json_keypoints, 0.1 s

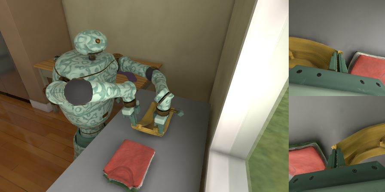R 433 -66 103, 17 1 -99, -8 100 0, 4. L 586 -49 100, 0 -1 -100, 8 -100 1, 4. Base. Camera 800 -646 710, -40 75 -53, 88 47 0
{"right": {"points": [412.6, -67.1, 221.1, 434.1, -77.4, 102.9, 432.1, -53.6, 102.9]}, "left": {"points": [586.3, -48.0, 220.3, 586.9, -61.0, 100.4, 585.0, -36.7, 100.3]}, "base": [0.0, 0.0, 0.000]}

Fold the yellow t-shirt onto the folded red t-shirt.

{"right": {"points": [412.8, -67.8, 225.9, 433.9, -77.9, 107.6, 432.0, -54.8, 107.6]}, "left": {"points": [586.2, -49.1, 225.1, 587.5, -60.4, 105.1, 585.8, -38.4, 105.1]}, "base": [-0.1, 0.1, 0.000]}
